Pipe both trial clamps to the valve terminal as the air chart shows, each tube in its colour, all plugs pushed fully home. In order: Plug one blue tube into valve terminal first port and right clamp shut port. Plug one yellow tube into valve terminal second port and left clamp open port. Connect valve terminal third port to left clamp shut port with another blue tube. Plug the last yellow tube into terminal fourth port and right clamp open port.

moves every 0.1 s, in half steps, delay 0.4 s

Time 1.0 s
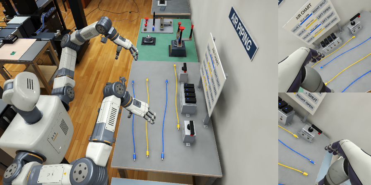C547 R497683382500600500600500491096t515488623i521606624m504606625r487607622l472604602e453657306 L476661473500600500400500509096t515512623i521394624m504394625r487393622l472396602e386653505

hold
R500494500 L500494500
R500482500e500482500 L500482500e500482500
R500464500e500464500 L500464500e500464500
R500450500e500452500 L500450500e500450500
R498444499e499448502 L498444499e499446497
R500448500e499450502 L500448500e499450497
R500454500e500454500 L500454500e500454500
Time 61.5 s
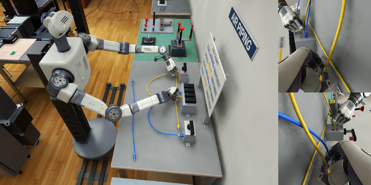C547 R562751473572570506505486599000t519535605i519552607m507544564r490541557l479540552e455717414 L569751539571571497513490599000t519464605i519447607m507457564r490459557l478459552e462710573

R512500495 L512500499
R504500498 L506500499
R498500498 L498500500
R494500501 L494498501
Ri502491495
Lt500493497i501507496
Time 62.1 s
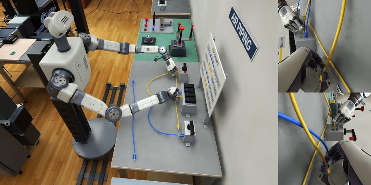C547 R562751473572569506505486599000t519535605i519552607m507545563r490543556l478542551e455718414 L569751539571570497513490599000t519464605i520447607m506455562r490457556l478458551e461711574

Rt500506498i501494497 Lt500496498i501505497
Rt500505498i501495497 Lt500494498i501506497
Lt500494497
R500502500t500503499i500499498m500500502r500499502l500499501 L500502500t500496498i500503497m500501502r500501501l500500501
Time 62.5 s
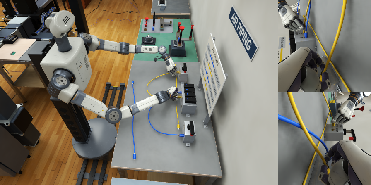C547 R561751473572569506506486599000t518535606i519552608m507545563r490543556l478542551e454719412 L568751539571570498513490599000t518464606i519447608m506455562r489457556l478458551e460711576

R502502500t499497500i499507500m500499505r500499504l501497503 L502502500t499503500i499494499m500501506r500500504l500500503
R502500500t499492501i498514500m500500506r500497507l501498507 L502500500t499507500i498487499m500501510r501504507l500501505
R500496500t500492501i498514500m500499504r500499505l501499505 L500496500t499509502i498486500r500502508l501502506
R494486501500504500500t500493502i499509500m500500502l500500503 L494486501498494500500t500507502i499491500m500500505r500501505l501502505
R488474501498510500500t500497500m499500505r500500502l500500502 L486474501498490500500t500503500m500500503r500499503e483498532
R476462502498516502500t500499499m499500505r500500502e493500468 L476462502500482500500r500500502
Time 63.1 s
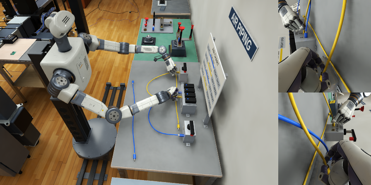C547 R561751473572570506506486599000t517535606i519555608m507544565r490542557l478541552e454718412 L568751539571570498513490599000t518465606i519445608m506456565r490457557l478458552e460711575

R466454503498522502500r500500502l500500502e489504469 L468454505500474498500l500500501
R457454494498526502500r500500502e479516472 L456454502498468498500
R450460480498530502500l501500501 L446460499498464498500
R445472453498532502500 L437472494498464500500
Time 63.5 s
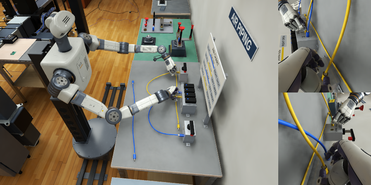C547 R560749473572570503509486599015t517526608i517568608m506544570r490541563l478539557e453719410 L567749539571571499510491599014t517474608i517432607m507456573r490459565l479461559e458711578

R441482431498532502500 L430484486498466500500
R442494411498530502500 L430494482498468498500
R441498405498528502500 L430498480498466498500
R441502401498528504500 L428500481498466500500
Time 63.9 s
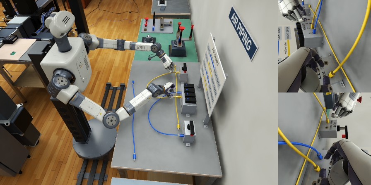C547 R552740471570571490525488596015t517526606i517568608m506544574r490541565l478539559e450722404 L559740540570570514489491599014t517474607i517432607m507456574r490460566l478461560e450710589

R443500401498526504500 L428498483498468500500
R442502399496528504500 L428500483500468498500
R441502399496528502500 L430500482500466498500
R441502401496528502500 L430500482500466498500
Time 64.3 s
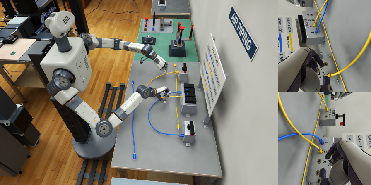C547 R540737454566571475545489588015t517526606i517568608m506544574r490541566l479539560e439728394 L544738537566569529466493594015t517474607i517432607m507456574r490460566l478461560e442713595

R443500399498528504500 L428500483498466500500
R443500401498528504500 L428500483498466500500
R443502399496528504500 L430500480500466500500
R443502401496528502500 L430502480500468500500
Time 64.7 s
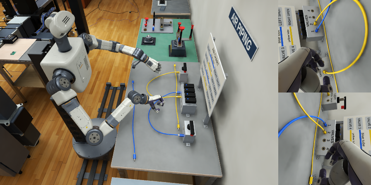C547 R529737436559572464560491580015t517526606i517568608m506544574r490541566l479539560e427731383 L531737535560569541448494585015t517474607i517432607m507456574r490460566l478461560e437720594

R443500401498528502500 L430502480500468500500
R441500399498528502500 L428502481500468500500
R441500399496528504500 L428500481500466500500
R443500401496528504500 L430502482500466502500
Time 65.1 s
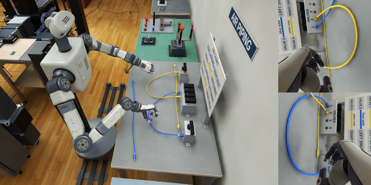C547 R515737413549572451576493565015t517526606i517568608m506544574r490541566l479539560e414730372 L514737531548569554427497569015t517474607i517432607m507456574r490460566l478461560e434727589

R443500401498528502500 L430502480500468502500
R445502403498528502500 L434504480502468500500e461564407
R447506406498528502500e439468475 L436506482502468500500e416590367
R454518420496530502500e455488490 L442522485500464502500e402578370
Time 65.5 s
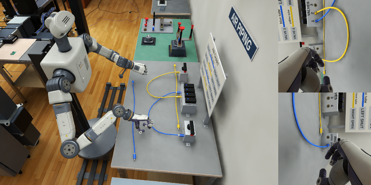C547 R504737395539572443586495552015t517526606i517568608m506544574r490541566l479539560e400725363 L501737529537569561415498553015t517474607i517432607m507456574r490460566l478461560e433734580

R464532441496530504500e472508507 L455534490500464502500e421546405
R481548466496530504500 L475550494502464502500e442526437
R493558485496528502500 L492560499502468500500e445520445
R500552498498524502500 L500554498502474500500e456514458
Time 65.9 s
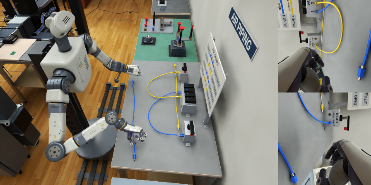C547 R492738374526572436594497534015t517526606i517568608m506544574r490541566l479539560e386718355 L487737525523570568405500532015t517474607i517432607m507456574r490460566l478461560e425747562

R500536500498516502500 L498536498500482500500
R500518500 L500518498
R500508502500502500500 L500508500
R500500502 L500502500500500500500
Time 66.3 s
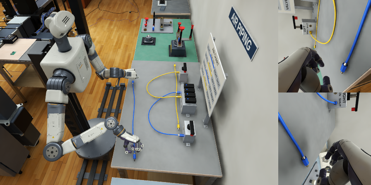C547 R485746363509571430599499512015t517526606i517568608m506544574r490541566l479539560e383722359 L478746524503571571400499505015t517474607i517432607m507456574r490460566l478461560e411754547

hold
L500500500
R500504500 L502504500500500502500
R502516500498500504500 L504516502500498504500
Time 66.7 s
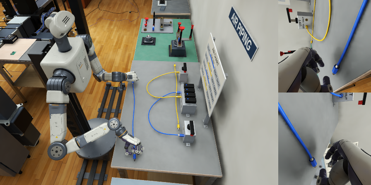C547 R485751363503571429600500504015t517526606i517568608m506544574r490541566l479539560e385727362 L478751524497571571400500497015t517474607i517432607m507456574r490460566l478461560e408755543

R502530502499500508500 L506530501499498506500
R504538502499500508500 L506540501499498506500
R502538502501500506500 L506540499499498506500
R500530502 L502530500
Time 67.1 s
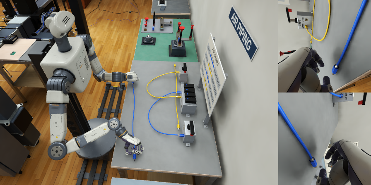C547 R485751363503571430600500504015t517526606i517568608m506544574r490541566l479539560e385727362 L478751524497571571400499497015t517474607i517432607m507456574r490460566l478461560e408755543

R500518500 L500518500
hold
Li500500501
Ri500499500
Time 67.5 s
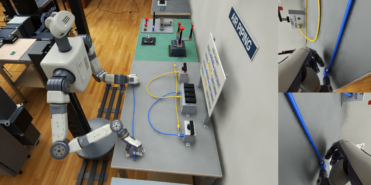C547 R486759363499571429600505504015t517526606i517568608m506544574r490541566l479539560e386729364 L479759524492571570400494495015t517474607i517432607m507456574r490460566l478461560e406755543

hold
Rt500503500i500496500 Lt500496500i500503501
Rt500505500i500495500 Lt500495500i500504501
hold
Ri500495500 Li500505501
hold
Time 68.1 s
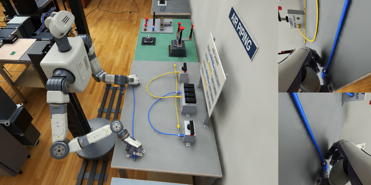C547 R486760363500570429600505504015t517526606i517568607m506544574r490541566l479539560e386729365 L479760524493571570400495495014t517474607i517432607m507456574r490460566l478461560e405755543

Rt500501500i500495500 Lt500499500i500505501
Rt500502500i500495500 L498506500t500503500i500505500
Rt500502500 Li500505500
Rt500503500i500495500 Li500505500
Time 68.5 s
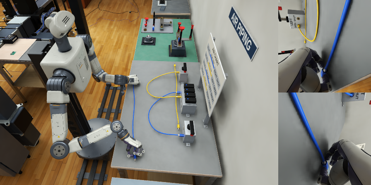C547 R486760363500571429600505504008t517531606i518565607m506544574r490541566l479539560e386729365 L479760524493571570400495495008t517469607i517435607m507456574r490460566l478461560e405755543

Rt501501499i501497499 Li500505500
Rt501506496i501493496m500500497r500500498l500500498
R498506500t501511494i502489494r500500497 Li500505501
Rm500500497l501500497
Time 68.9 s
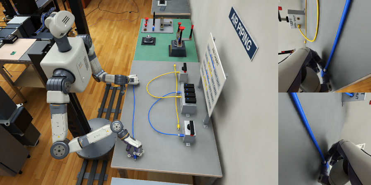C547 R486760363500571429600505504005t517532606i518561608m506544574r490541566l479539560e386729365 L479760524493571570400495495008t517471607i518439608m507456574r490460566l478461560e406755543

Rt501512495i502489495m500500497r500500497 Lt500499500i500501500
Ri502489495m500500497r500500497l501500498 Lt501495498i501503498m500500499r500500499l501500499
Rt501512494m500500497l500500498 Lt501490496i501507496m500500497r500500497l501500497
Rm500500497r500500497l500500498 Lt501487494i502511493
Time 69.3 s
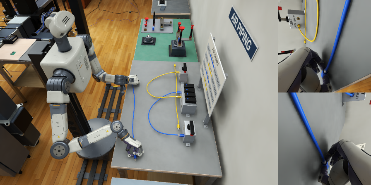C547 R486760363499571429600505504003t517533606i518559607m506544572r490541564l479539558e386729365 L479760524493571570400495495007t517472607i518443608m507456574r490460566l478461560e406755543

R498504500 L498504500t501489494m500500497r500500497l501500497
R498500500i502488494m500500497r500501497l500501498 L498502500t501488494i503513494m500500497r500500497l501500498
R500492500500498500500 L498492500502502502500m500500497l501500498
R500480500500494500500i502489495m500501498l500501498 L500480500502506500500m500500497r500500497l500500498
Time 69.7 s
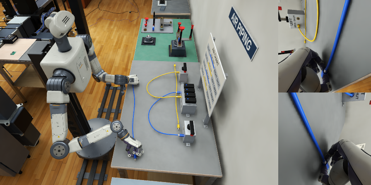C547 R486760363499571429600505504003t517534606i518559607m506544568r490541561l479539556e386729365 L479760524493571570400495495005t517470607i519443607m507456574r490460566l479461559e406755543

R504464504500488498500t501508496i502493497m500501498r499501498l500501498 L506464499502516500500t500490494m500500497l500500498
R509454509502482498500t501505497i501495498 L512456499502524502500t500493496i502509495m500500497r500499497l500500498
R524452522504474498500r500501499l500501499 L530454499502532502500t499496496i501507496m500500497r500499497l500499498
R539456535504470498500t500505497r500501499 L552458499502536502500m500500497
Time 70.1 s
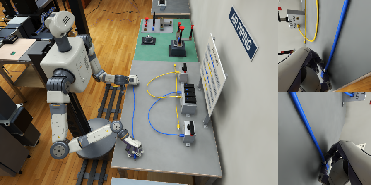C547 R486760363500571429600505505002t518534607i518559608m506544565r490541558l479540553e386729364 L479759524493571570400494495003t518468607i518443608m507456569r490460561l479461555e406755543

R557464551504468496500 L572464501502538502500t499495496r500499498l500499499e555486529
R568470562504466496500 L589468502502540502500t499494496i502509495m500499498l500499499e561482531
R572474568504466496500t500506497i501494497 L595472501500540502500t499493495i502510494r499499499e559478529
R572474568504466496500t500507496i501493496 L595476501500538502500t500491494i503511493r499498499l500499499
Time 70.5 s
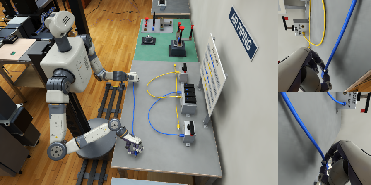C547 R487752365507571430599504514003t518534606i519559608m506545563r490542556l478541551e386724360 L481752524501570572400494507003t518468608i518443608m507456566r490460559l479460553e409754546

R569478572504468498500t501509496i502492496 L587478504502538502500t500490494i503512493
R563482579504470498500t501510495i502491495 L579484505502538502500t500489494i501513492
R557490591504472496500t501511494i502490494 L569490508500536502500
R551494598504472496500 L561494508500534502500t503491495
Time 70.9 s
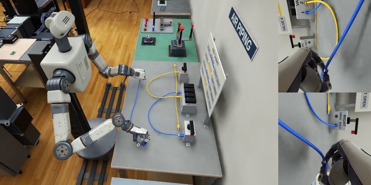C547 R500745376524572435593501536003t518533606i518559608m506545563r490543555l478542551e396724361 L497745524519569570406492534003t518468607i518443608m507455563r490459556l478459551e421751551

R548496602504472496500t501507497i501493497r500501500 L557498511500532502500
R545496600504474498500t500506497i500495497 L555500511500532500500
R546498604504474498500 L555500511500532500500
R548498604504474498500 L555498509500532502500
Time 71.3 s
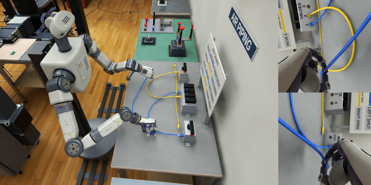C547 R515741394540573445582498557003t518534606i519559608m506545563r490543555l478542551e408726366 L516741524537568563420489559003t516467607i519443609m507455563r490457556l478458551e430746557

R547498600504474496500 L553500511500532502500
R547498600504472496500 L555498511500532502500
R548498602504472496500t501507497i502493497 L555498511502532502500
R548498602504474498500t501509496i502492496 L555498511502532502500
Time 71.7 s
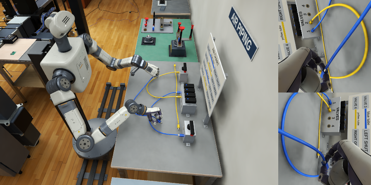C547 R525740415551573455570495572003t518534606i518559608m506545563r490543556l478542551e420729375 L528740526550568554435488575003t518467607i518443608m507455563r490457556l478458551e435741564

R547498600504474498500t501510495i502491495 L553502509500532502500
R547500596504474496500t501511494i501490494 L553502509500532502500
R546506584504472496500t501512494i501488494 L553508509500532502500
R544518564504470496500 L551518507502534502500
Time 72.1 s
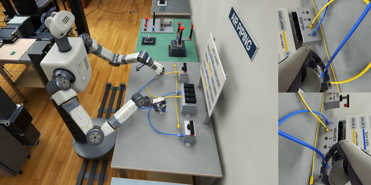C547 R535740436560573467555492583003t518534606i518559607m506545563r490543556l478542551e431729385 L540740527559568543454486587003t518467607i518443608m507455563r490457556l478458551e441735570

R544530538504470498500 L546530502500536500500
R544542516504470498500t501513493 L544538498500536500500t500491494
R538540501504472498500 L538540497502532502500t500489493
R534534495504476496500 L534532495502528502500t499492494i502511493
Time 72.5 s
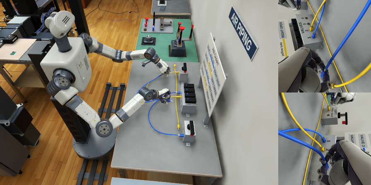C547 R544740454566572478541490591003t518534606i518559607m506545563r490543556l478542551e442726396 L550740529566569531472484595003t518467607i518443608m507455563r490457556l478458551e447728573

R526522496504482496500 L524522496502522500500t499494495i502510494
R516512497502490498500t501510495i502491495 L514512499500514500500t499497497i502507496
R506504499t500506497i501495497 L506506499
R502500500500498500500 L502502502500502500500
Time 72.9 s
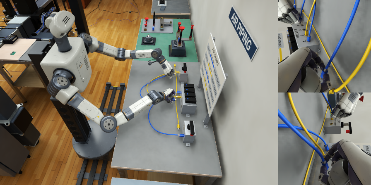C547 R554747462570571495519488597003t518534607i518558608m506545563r490543556l478542551e448720398 L560747528571569513498483599003t518467607i518443608m507455563r490457556l478458551e453723571

R500500500 L500500500
Rt500505497
hold
hold
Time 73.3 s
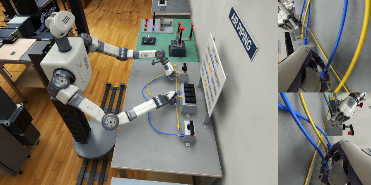C547 R558750462572570502510486598003t518534607i518558608m506545563r490543556l478542551e450718400 L564751527572570506509483598003t518467607i519443608m507455563r490457556l478458551e457721568

R502502498500498500500 L504500502
R505502493500496500500 L508500501500502500500
R509500493500496500500 L512500501
R512500497500496500500 L514502499
